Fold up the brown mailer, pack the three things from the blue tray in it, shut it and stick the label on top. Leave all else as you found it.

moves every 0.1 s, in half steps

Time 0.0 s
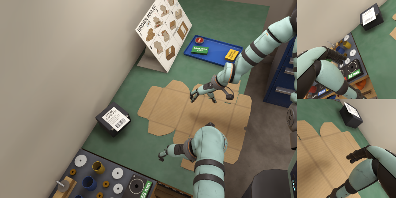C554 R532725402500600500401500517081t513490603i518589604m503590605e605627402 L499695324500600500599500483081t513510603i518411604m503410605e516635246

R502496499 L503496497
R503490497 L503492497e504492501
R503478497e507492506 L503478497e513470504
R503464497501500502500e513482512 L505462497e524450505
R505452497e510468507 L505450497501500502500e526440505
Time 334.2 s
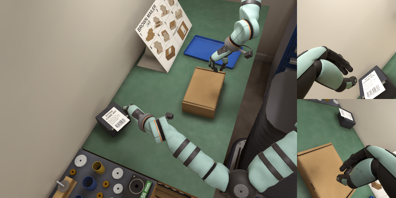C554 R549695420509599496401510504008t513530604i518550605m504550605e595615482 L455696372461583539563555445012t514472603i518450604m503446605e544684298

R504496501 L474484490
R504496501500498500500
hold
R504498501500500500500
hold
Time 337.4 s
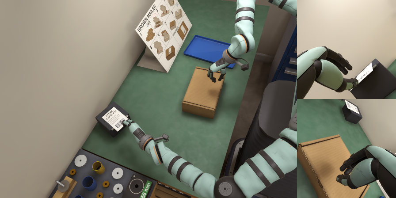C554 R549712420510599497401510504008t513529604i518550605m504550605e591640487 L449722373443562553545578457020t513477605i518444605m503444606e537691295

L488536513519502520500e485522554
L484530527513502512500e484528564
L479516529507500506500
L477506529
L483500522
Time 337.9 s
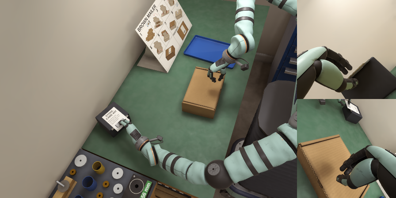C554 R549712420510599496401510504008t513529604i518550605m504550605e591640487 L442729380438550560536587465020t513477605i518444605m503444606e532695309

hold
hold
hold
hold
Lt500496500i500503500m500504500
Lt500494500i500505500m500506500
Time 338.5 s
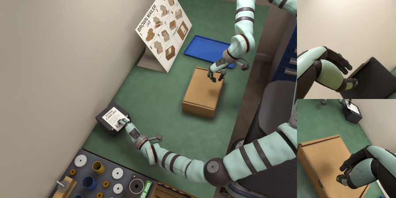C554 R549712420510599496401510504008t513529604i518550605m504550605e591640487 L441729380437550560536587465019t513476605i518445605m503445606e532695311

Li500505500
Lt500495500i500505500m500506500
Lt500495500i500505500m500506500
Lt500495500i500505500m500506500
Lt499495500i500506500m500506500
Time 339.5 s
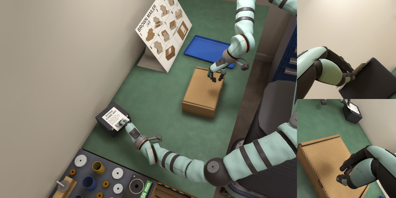C554 R549712420510599496401510504008t513529604i518550605m504550605e591640487 L441729380437550560536587466000t513464604i518455605m504454606e532695311

L501498502t503474485
L498488506
R502498501 L492476512
L486462519
L481454522499500498500
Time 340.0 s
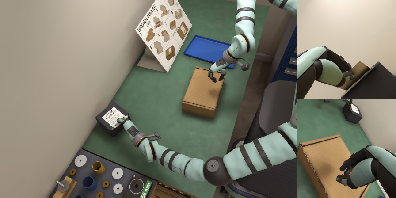C554 R549712420510599497401510504008t513529604i518550605m504550605e591640488 L439724382437550560536587465000t513463603i518456605m504456605e531693312

L481450524
L481444524498500499500t503477487
L481444524498500499500t504479489
L484444520499500498500t504479488i498519489m501513492
L489442516497500497500
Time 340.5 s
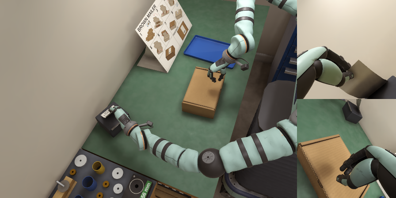C554 R549712420510599496401510504008t513529604i518550605m504550605e591640488 L433711388438552559538585464000t513461602i518455605m503455606e527686316

L495440509497500497500
L510436494495500496500
L521432485495500495500
L518434487497500497500
L512440493
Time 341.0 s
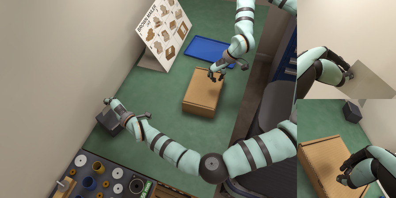C554 R549712420510599496401510504008t513529604i518550605m504550605e591640488 L434694387440557557541582461000t512461602i517455605m501456605e527678308

L508452500
L505464504i499521489
L504478501
hold
hold
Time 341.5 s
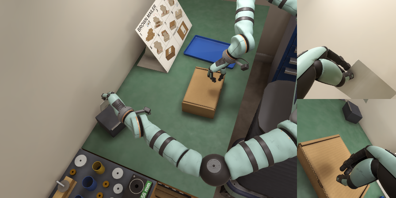C554 R549712420510599496401510504008t513529604i518550605m504550605e591640488 L434687386440557557541582460000t513461602i518455605m501456605e527676307

L506496502
hold
B499501500
B492506500
Lt504479489i498521488m503512493 B481514499
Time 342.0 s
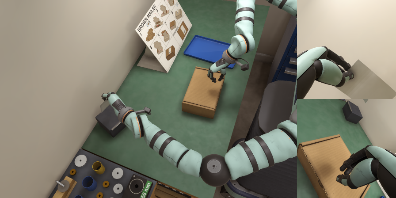C554 R549712420510599496401510504008t513529604i518550605m504550605e592640486 L435687386440557556541582460000t513462602i518455605m501456605e528676305

L509492492500500500500 B470522499
B461528499
B456532499
L510496494 B457532499
B462528499
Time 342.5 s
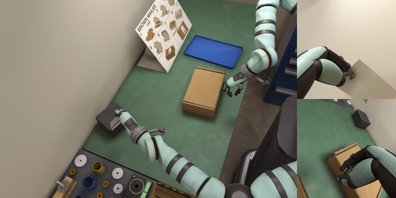C554 R562711399510599497401510504008t513529604i518550605m504550605e605639464 L447686365441557557541582460000t514462602i518455605m507456605e540676283

B469522499
B480514500
B493506500
hold
hold
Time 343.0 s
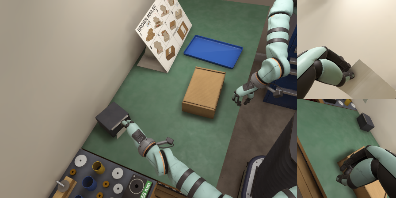C554 R568712387510599496401510505008t513529604i518550605m504550605e611640455 L454686354441557557541582460000t514462603i518455605m507456605e545675274

hold
hold
hold
hold
hold
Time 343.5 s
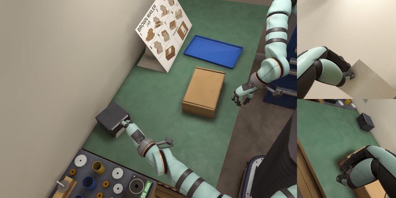C554 R568712387510599497401510504008t513529604i518550605m504550605e611640454 L454686353441557557541582460000t514462603i518455605m507456605e545675273

hold
Lt503479489m497513492
R500498508500496500500 L503486505
R488500542499484502500 L493454523
R476504578498472506500 L486422542
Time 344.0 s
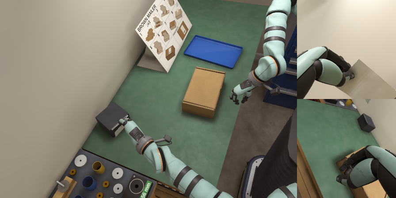C554 R567712389510599497401510501008t513529604i518550605m504550605e614641458 L453685355441557557541582460000t514462603i518455605m505456605e544673276

R473506596498468506500 L489402547
R472506598500466506500 L494394542
R469506595500466506500 L499394533
R470506591501466504500 L505396526
R470504591500466506500 L511396526500496500500
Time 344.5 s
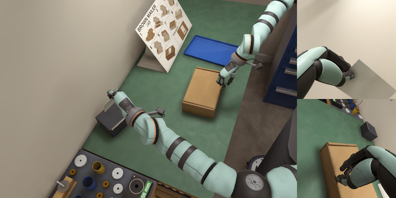C554 R557715417506600498405505468008t513529604i518550605m504550605e630647471 L449656367441557557541582460000t514462603i518455605m505456605e542650286

R468504591500466506500 L518396532500494500500
R467506593500466506500 L528402541498492499500
R469506593500466506500 L538410548499490498500
R469506593500466506500 L549422553501490498500
R471506587500466506500 L558436560500490500500t504480490
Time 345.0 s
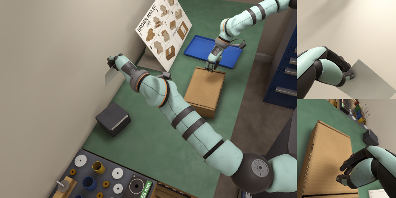C554 R547717443501600498420500440008t513529604i518550605m504550605e634658474 L457630379438559552545581463000t514462603i518455605m505456605e542643294

R478504571503472505500 L566460567500490500500
R483502553503480505500 L572482570500488500500
R492500527501488502500 L575502571500488500500
R498496506 L573520571500490500500
L572536568499490498500e503522555
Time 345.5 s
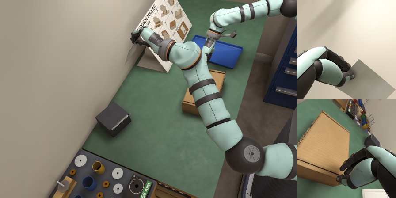C554 R542718456499600498431498428008t513529604i518550605m504550605e629664472 L474627397433559545549581467000t514462603i518455605m505456605e542647306

L569546563499490498500e505524555
L568552561500490500500e508532554
L565558558500490500500e510536559
L561564555499490498500e514540560
L560566552499490498500e518542561
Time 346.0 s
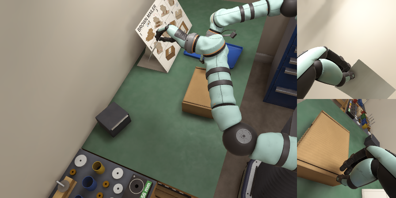C554 R542718456499600498431498428008t513529604i518550605m504550605e629664472 L492641415430560538553580471000t514463603i518455605m505456605e544655321

L559570550498490499500e522542560
L559572548500490500500e527544560
L558574544501490498500e531546559
L555576541499492498500e534546555
L554578538498494499500e536546548
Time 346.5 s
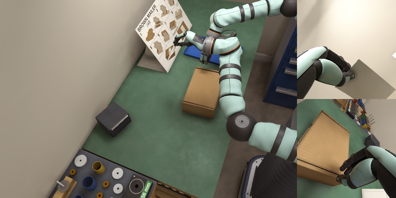C554 R542718456499600498431498428008t513529604i518550605m504550605e629664472 L508665430427561530557579476000t514463603i518455605m505456605e551668337

L553580534500496500500e536544541
L553584527e536546533
L552584521e536548527
L551586512e532548519
L546586500e524550509
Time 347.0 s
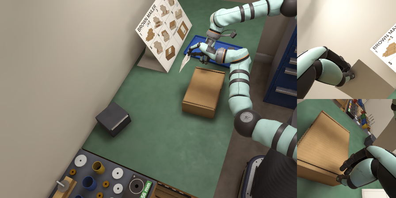C554 R542718456499600498431498428008t513529604i518550605m504550605e629664472 L523689438427561529557579477000t514463603i518455605m505457605e560681345

L535570485
L524548476
L512522480
L505504491
hold
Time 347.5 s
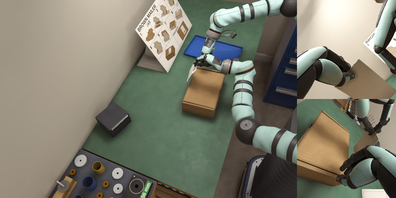C554 R542718456499600498431498428008t513529604i518550605m504550605e629664472 L528701435427561529557579477000t514463603i518455605m505457605e562690343

hold
hold
hold
R502496494 L500496494
R500496492 L498496491
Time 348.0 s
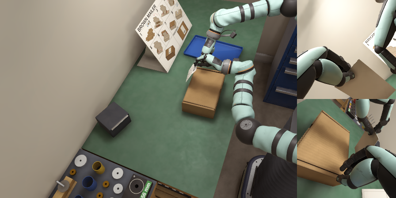C554 R542718455499600498431498428008t513529604i518550605m504550605e629664472 L528701435427561529557579477000t514463603i518455605m505457605e562690342

L498496491
hold
hold
Lt504480490i498521487
L503498497
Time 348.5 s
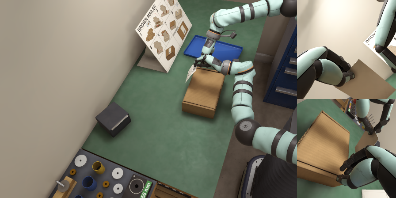C554 R542718455499600498431498428008t513529604i518550605m504550605e629664472 L528701435427562529557579477000t514463603i518456605m505457605e561690342

L515512492501500502500
L527528485503500505500
L537532481503500505500
R499496496 L545530480503500505500e513528491
R490498485502496499500 L545530480502500507500
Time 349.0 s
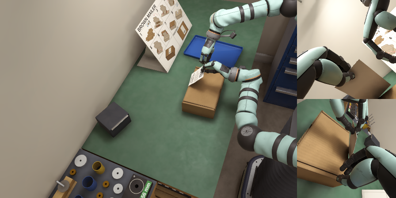C554 R542718455499600499431498427008t513529604i518550605m504550605e629664471 L537709431424558530554582479000t514463603i518456604m505457605e564697340

R479500473505490497500 L541532478502500507500
R472502467505486497500 L539536480503500505500
R471502465503486497500 L537538481501500504500
R471500465505486497500 L533542485501500504500
R470500467505486497500 L529542487
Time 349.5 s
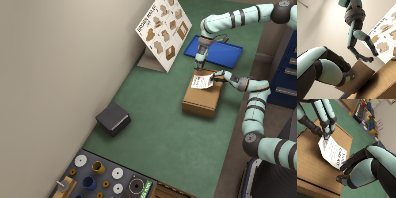C554 R534719446502600503441503419008t513529604i518550605m504550605e618665464 L547720427422553531549585480000t514463603i518456604m505457605e570707337

R472502467505488497500 L517526490501500502500e510510501
R474500468504488499500
R484498477502492499500
L501498498
hold
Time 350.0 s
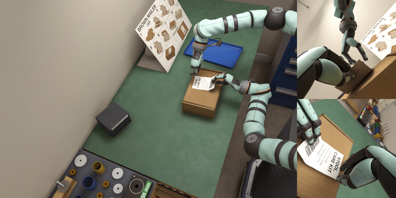C554 R529720441504600505447506415008t513529604i518550605m504550605e610667457 L548723426421553532549585480000t514463603i518456604m505457605e571708337

hold
hold
hold
R500508469e493500494 Lt501488495i499512494m499507496
R499520444e492504491 L501496496t500499500i500501500m500501500
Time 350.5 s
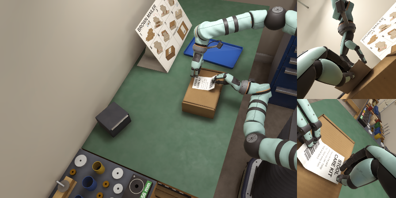C554 R529722437504600505447506415008t513529604i518550605m504550605e610666457 L548723427421553532549585480000t514463603i518456605m504457605e571708337

R498522441 Lt500501500i500499500m500499500
R496524447 Lt500502500i499499500m501498500
R499522466 Li500498499m501498499
R500520485 Lt500503500i500498500m501497500
R501512496 Lt500510500i500492500m500491500
